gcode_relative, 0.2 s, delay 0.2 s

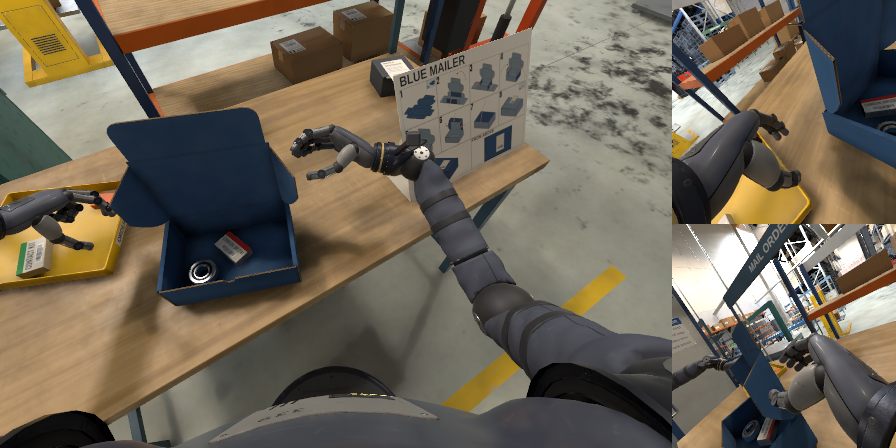R 533 18 1017, -38 91 -19, 83 42 36, 45, tips 15 17 124, 21 77 125, 4 77 125, -12 77 121, -27 80 109. L 470 442 935, 8 -26 -96, -94 31 -17, 58, tips 15 -10 124, 24 -83 126, 6 -83 125, -10 -40 66, -22 -39 59. Base. Head -5 57. Camera 120 -6 1428, 54 -5 -84, -9 -100 0

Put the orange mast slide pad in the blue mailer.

T1 G91 G1 X0.0 Y0.0 Z0.0 A0.0 B0.0 C0.0 S44.7
T2 G91 G1 X34.4 Y20.2 Z-4.1 A3.9 B2.1 C3.8 S58.2
